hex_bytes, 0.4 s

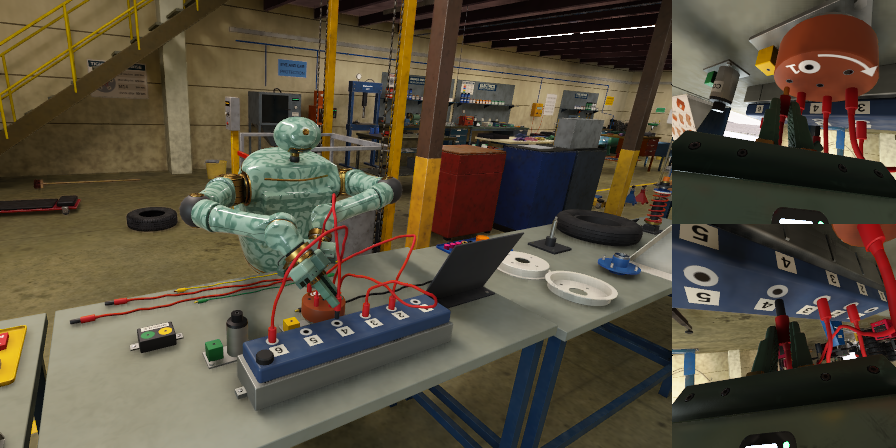R 25 466 852, 66 70 -25, 35 1 94, 15. L -43 498 997, -13 71 -69, 98 0 -18, 11. Base. Camera 627, 2 31 95, 100 -6 0

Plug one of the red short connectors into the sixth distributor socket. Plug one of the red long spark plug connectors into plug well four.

82B80A841800800800FEF8118128227FE7E5800FF8800800800
